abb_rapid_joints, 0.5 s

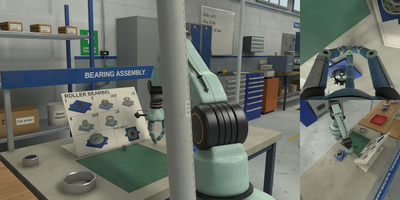R joints 30 44 79 4 52 33, 508 -296 922, 0 0 -100, 42 -91 0, 13, tips 0 -16 146, 11 6 147, -13 7 147. Torso joints 294. Base. Camera -396 603 1327, 71 -68 -17, -69 -72 1
MoveAbsJ [29.7,43.6,78.9,4.5,51.7,33.1], vmax, fine, tool0;
g_MoveTo 13.3;
Set_thumb [0.0,-16.0,146.3];
Set_index [11.2,6.2,146.7];
Set_middle [-13.3,7.3,146.6];
Set_torso [294.4];
Set_base [0.0,0.0,0.0];

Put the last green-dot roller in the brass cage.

MoveAbsJ [36.2,35.3,86.9,4.8,52.9,36.4], vmax, fine, tool0;
g_MoveTo 0.1;
Set_thumb [0.0,-9.7,142.8];
Set_index [1.8,1.0,141.3];
Set_middle [-4.0,3.0,141.1];
